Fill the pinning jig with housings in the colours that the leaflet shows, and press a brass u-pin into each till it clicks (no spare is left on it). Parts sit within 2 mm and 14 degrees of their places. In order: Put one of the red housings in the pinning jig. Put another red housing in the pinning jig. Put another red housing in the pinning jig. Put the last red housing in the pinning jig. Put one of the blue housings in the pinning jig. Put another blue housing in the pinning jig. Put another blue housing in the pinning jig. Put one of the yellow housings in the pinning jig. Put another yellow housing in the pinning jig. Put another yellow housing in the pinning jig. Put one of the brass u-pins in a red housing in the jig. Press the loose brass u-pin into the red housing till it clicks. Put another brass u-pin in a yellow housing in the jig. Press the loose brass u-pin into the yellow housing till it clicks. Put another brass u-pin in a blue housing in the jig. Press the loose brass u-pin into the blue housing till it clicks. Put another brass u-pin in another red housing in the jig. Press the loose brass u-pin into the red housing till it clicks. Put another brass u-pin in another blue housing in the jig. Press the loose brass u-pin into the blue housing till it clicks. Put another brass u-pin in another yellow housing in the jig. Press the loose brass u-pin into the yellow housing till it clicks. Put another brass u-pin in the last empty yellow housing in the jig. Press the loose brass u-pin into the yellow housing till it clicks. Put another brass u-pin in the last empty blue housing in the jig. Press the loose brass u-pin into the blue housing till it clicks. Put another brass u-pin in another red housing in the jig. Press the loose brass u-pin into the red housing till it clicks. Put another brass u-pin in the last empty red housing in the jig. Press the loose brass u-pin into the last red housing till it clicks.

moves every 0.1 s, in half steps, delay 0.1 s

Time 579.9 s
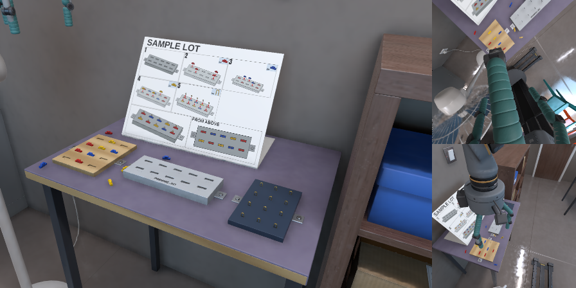C528 R407527427500600500590500457128e363440390

hold
B500496500
B500487500
B500474500
B500461500
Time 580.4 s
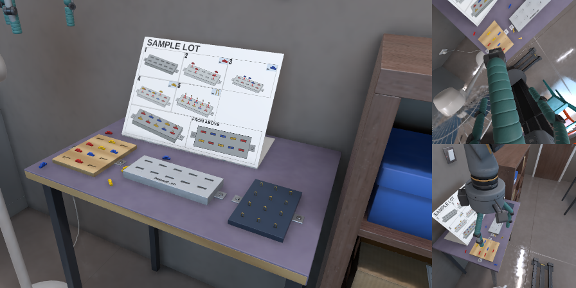C528 R411527425500600500590500457128e368440388

B501451500
B501444500
B500439500
B500438500
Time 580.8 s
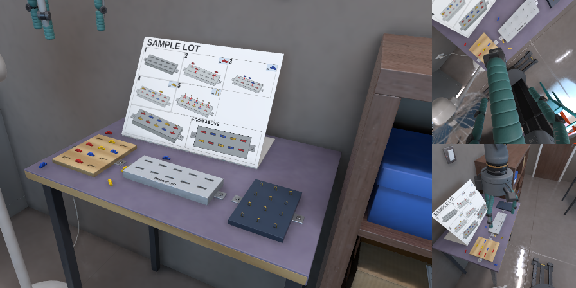C528 R430527417500600500590500457128e384440381

B501439500
B501443500
B500450500
B500460500
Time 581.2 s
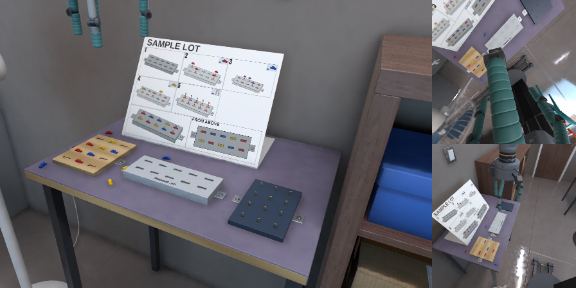C528 R454528405499600500590500457128e408440369

B500471500
B500483500
hold
hold
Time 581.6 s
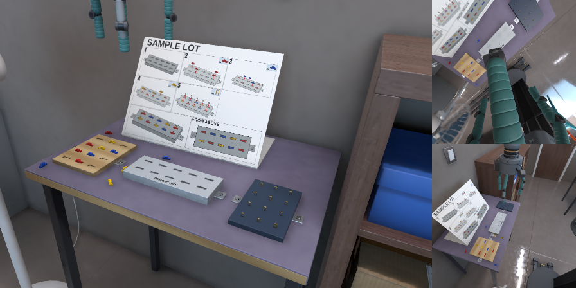C528 R465527400499600500590501457128e420440363

hold
hold
hold
hold
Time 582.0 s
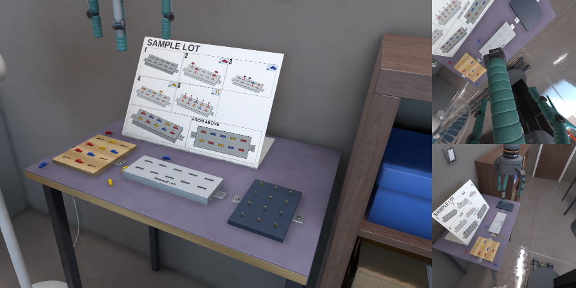C528 R463527401500600500590500457128e420440363

hold
hold
hold
hold
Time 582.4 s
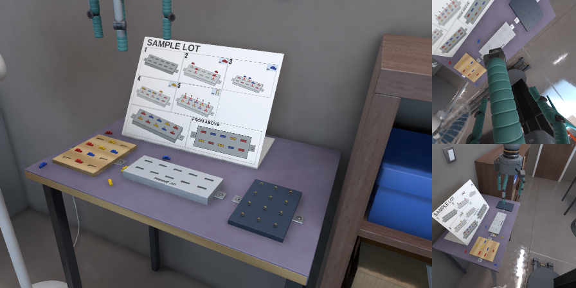C528 R464527401500600500590500457128e420440363

R500502500
R500514500e500514500
R500530500e500532500
R500544500e500542500
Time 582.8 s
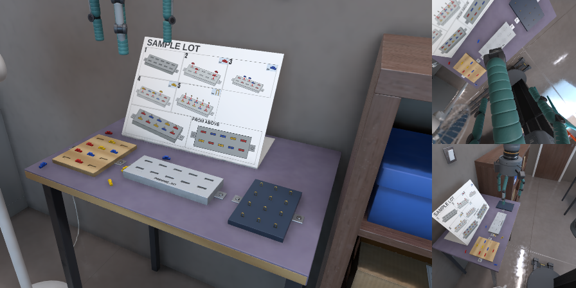C528 R464530400500600500590500457128e420441363

R500552500e502542501
R500548500e502540501
R500538500e500540500
R500540500e498542499
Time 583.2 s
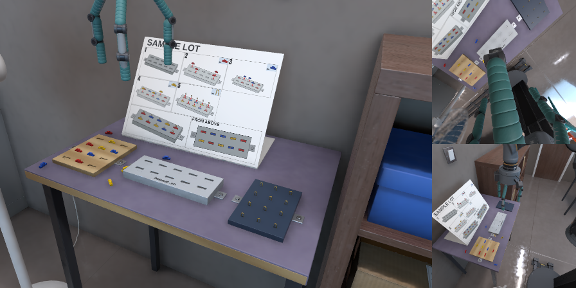C528 R464540401500600500590500457128e420450364

R500536500e498542499
R500524500e498536499
hold
hold
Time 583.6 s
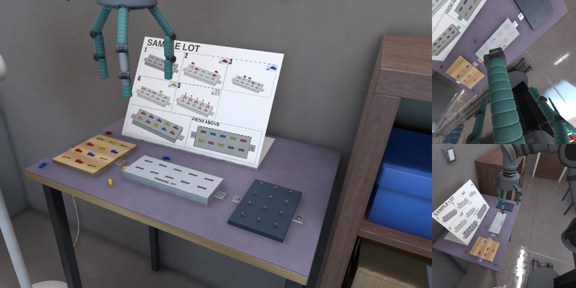C528 R464547401500600500590500457128e420459363

hold
hold
hold
R495502506500504500460
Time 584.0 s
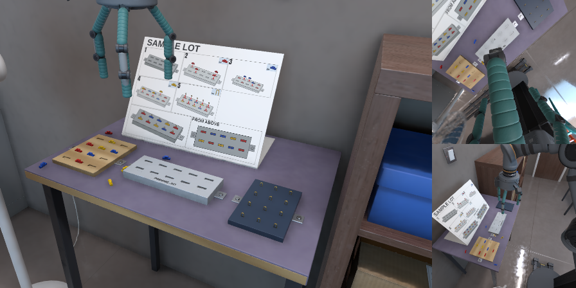C528 R464546400500600500590500457128e420459363

R486502514500510500460
R468504536500522500460
R447510557500534500460
R429524576500544500460
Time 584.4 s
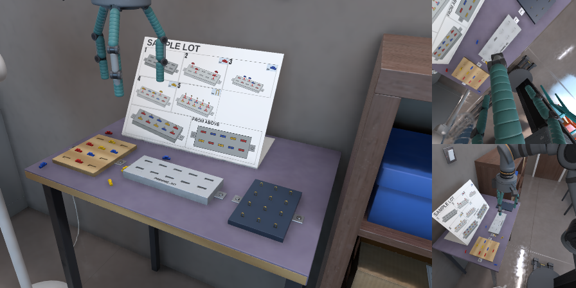C528 R459547406499600500584500446108e418460366

R420538584500552500460
R416554589500556500460
R417564590501556498460
R417572590501556498460
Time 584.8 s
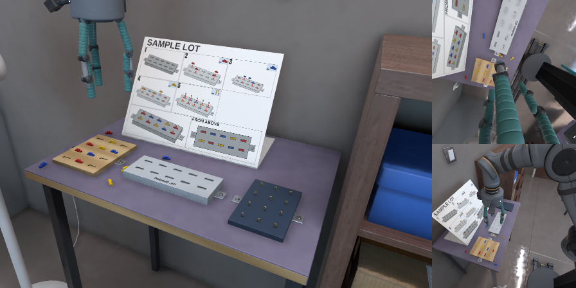C528 R441557424499600499557500418071e409463378

R420576587501554498460
R426582579503548500468
R439582567503540500500
R457578548503530500500
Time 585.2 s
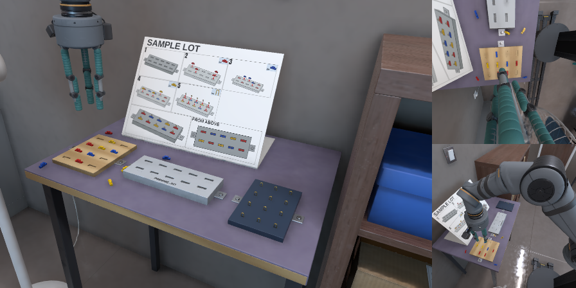C528 R424574442500600499522499402035e401473394

R473572532504520498500
R486564517504510498500
R496552507503504500500
R502538501
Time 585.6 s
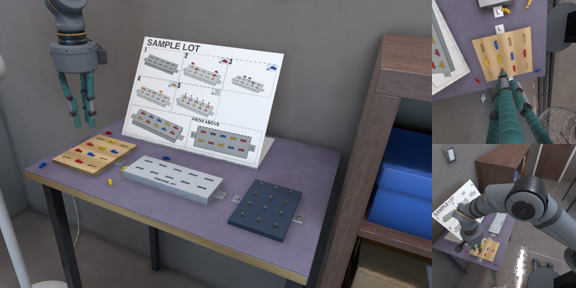C528 R418590448500600499509499400026e398484403

R503524500
R501510498
R500502500
hold
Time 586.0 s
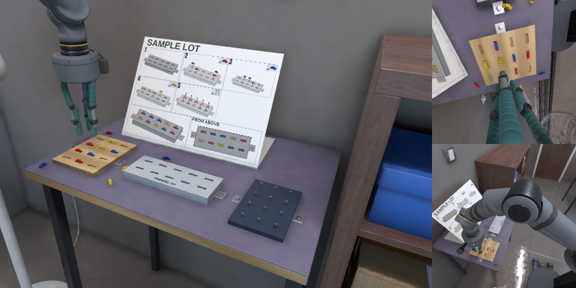C528 R419594448500600500509500400026e399486404

hold
hold
R504514498500500500489
R507528498
R508528499
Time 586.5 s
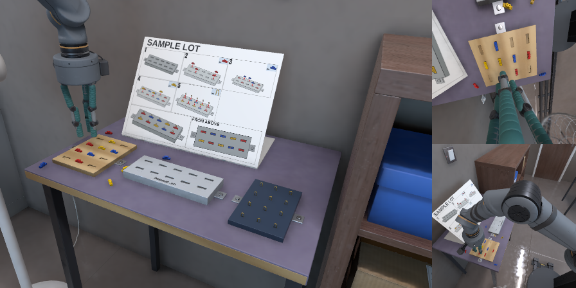C528 R419596447500600500509500400022e399486404

R506522499
R501518498
R500516500
R500512500
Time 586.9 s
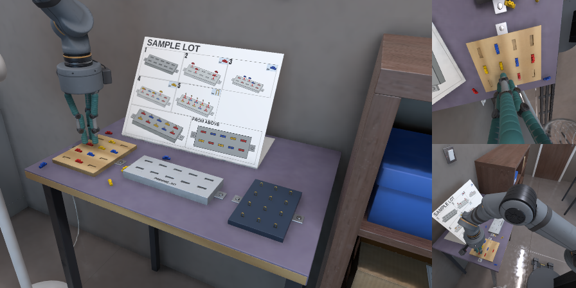C528 R420601447500600500509500400015e400490405

R500508500
hold
R500504500
R500502500500500500493
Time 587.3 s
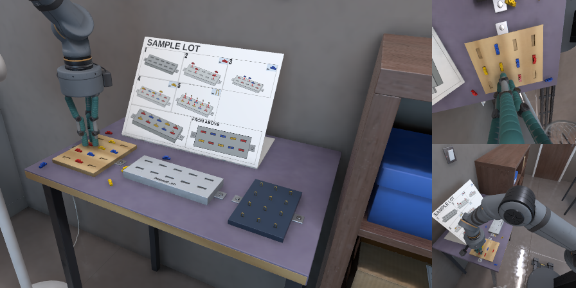C528 R420602447500600500509500400015e401491406

hold
R500500500
hold
hold
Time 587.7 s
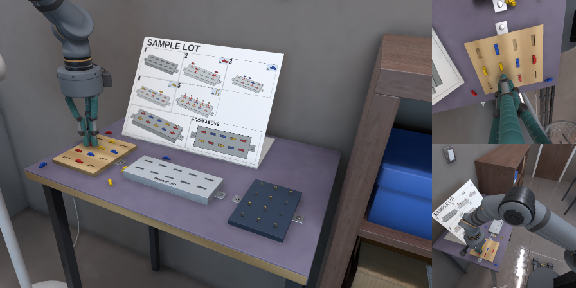C528 R420602447500600500509500400009e401491406

hold
R500500500500500500497
hold
hold
hold
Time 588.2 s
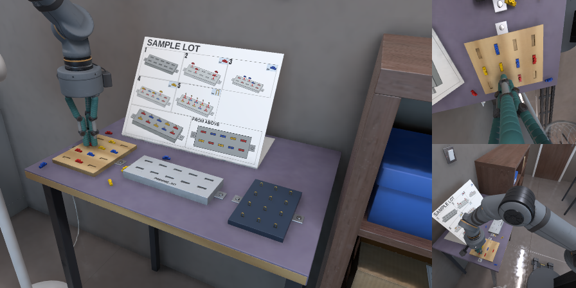C528 R420602447500600500509500400008e401491406

hold
R500492500
R500482500
R505474497
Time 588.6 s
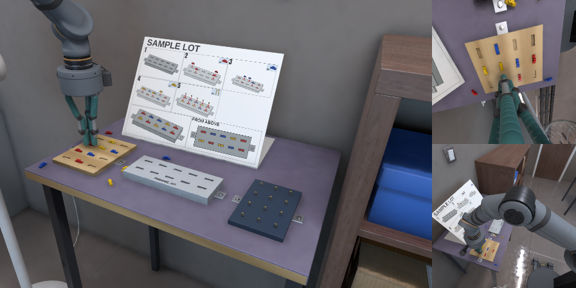C528 R420601447500600500509500400008e400490406

R512470492
R536478475
R560490459
R584498440
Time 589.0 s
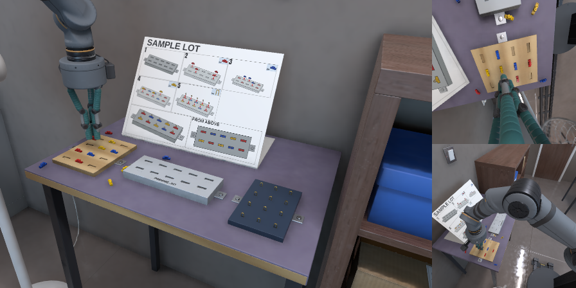C528 R425596444500600500509500400008e402486403

R599500431
R604500425
R604500425
R603500427
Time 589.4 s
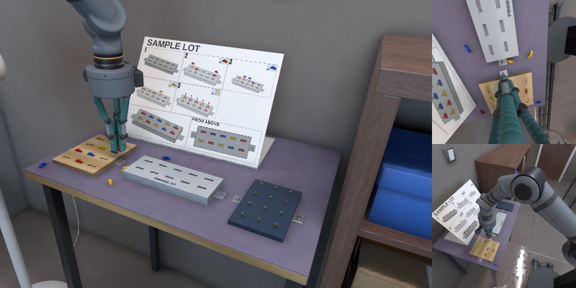C528 R449596427500600500509500400008e420484392

R596500432
R580500444
R559500458
R536502475
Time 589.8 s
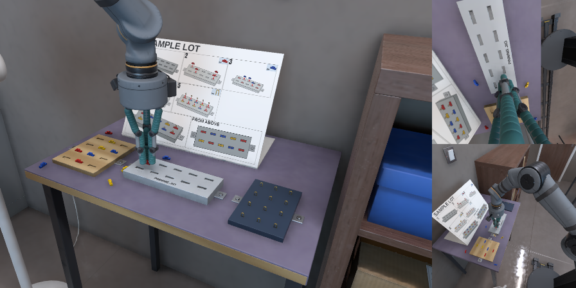C528 R466596415499600500509500400008e430485385

R519504487
R507506495
R503508500
hold
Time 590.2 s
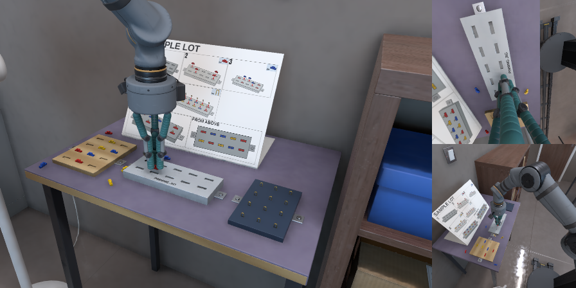C528 R470597413500600500509500400008e434486383

R500502500
hold
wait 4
R500504500
R499508502
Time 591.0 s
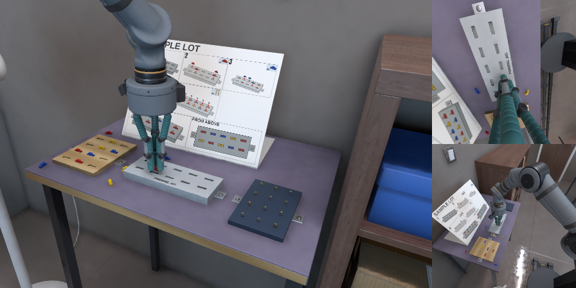C528 R470597413500600500509500400008e434487383

R499508502
R499506502
R500506500
R500508500
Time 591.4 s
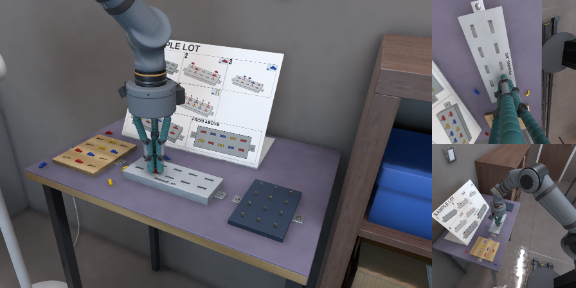C528 R469599413500600500508500400008e434488383

R502506501
R500506500
R500504500
hold
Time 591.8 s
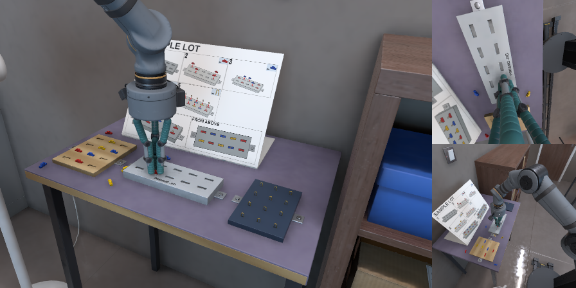C528 R469600413500600500509500400008e435489384

hold
hold
R500500500500500500507
hold
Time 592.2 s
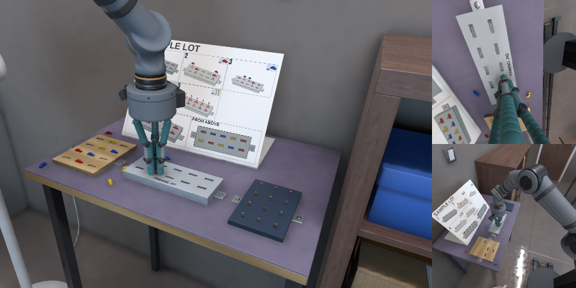C528 R470601413500600500509500400008e435489384

hold
hold
hold
hold
R500492500
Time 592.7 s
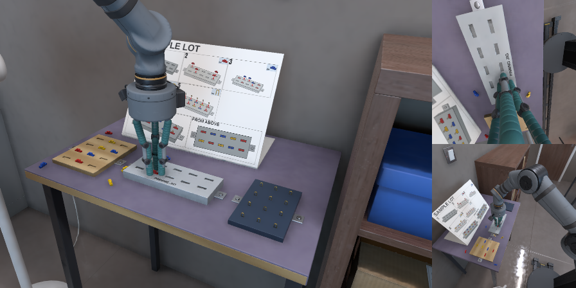C528 R470601413500600500509500400015e435489384

R500486500500500500511
R497480500
R493478502
R475484508
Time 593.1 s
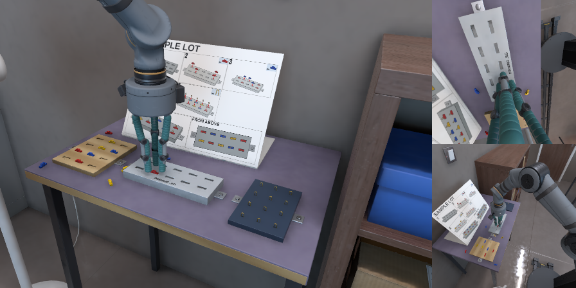C528 R469597413500600500509500400024e434487383

R450494513
R421498520
R400500526
R388500529
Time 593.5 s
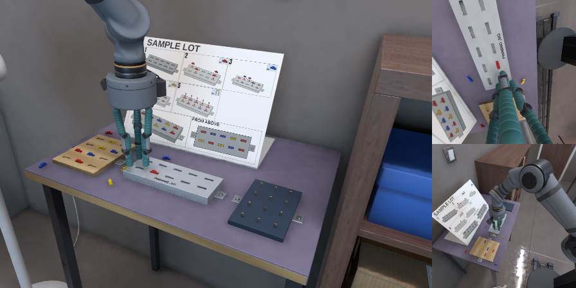C528 R456596416500600500509500400026e427482385

R383500530
R390500528
R400500526
R418500520
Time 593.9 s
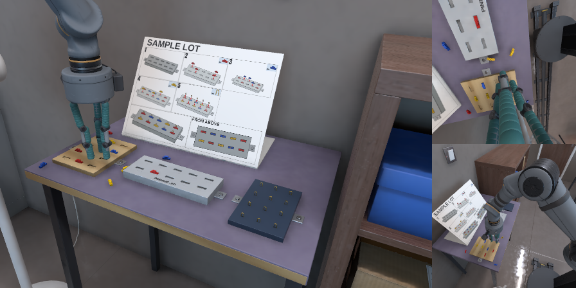C528 R432596422501600500508500400026e410477391

R438500516
R464500509
R482502506
R493502502
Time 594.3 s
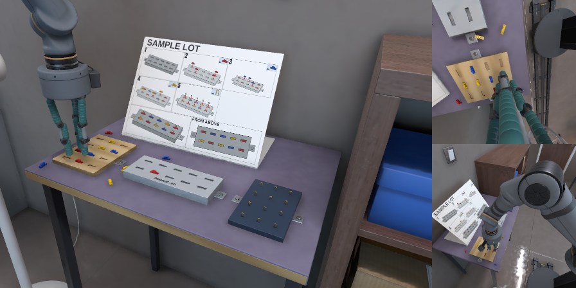C528 R420596425501600500508500400026e401475394

R497502500
hold
R500502500
hold
hold
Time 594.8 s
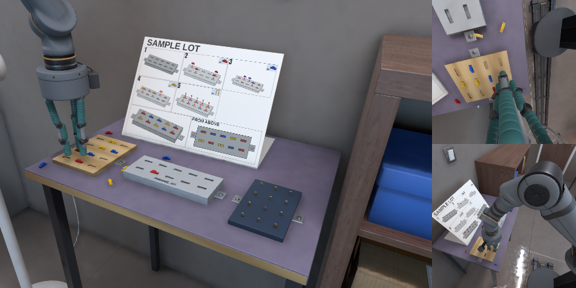C528 R420596425500600500509500400026e400476395

hold
R504504498500500500489
R507508495
R508514496
R504516498
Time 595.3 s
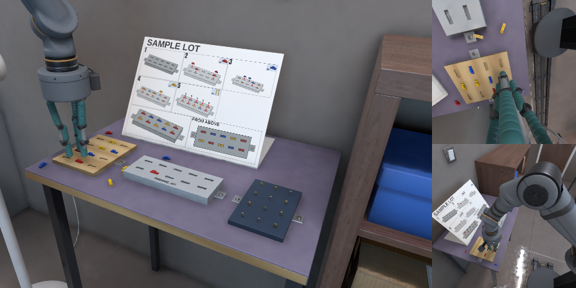C528 R420597425500600500509500400021e401476395

R503518500
R500518500
R500512500
R500506500
